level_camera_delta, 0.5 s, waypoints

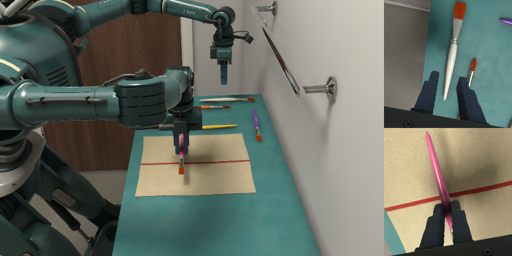R -45 629 943, -1 100 2, 100 1 0, 11. L 92 592 1314, 1 100 0, -3 0 -100, 27. Base. Camera 679, -1 51 86, 100 3 0

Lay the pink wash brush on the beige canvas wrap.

R496520500501500500497 L500500500 B501499500
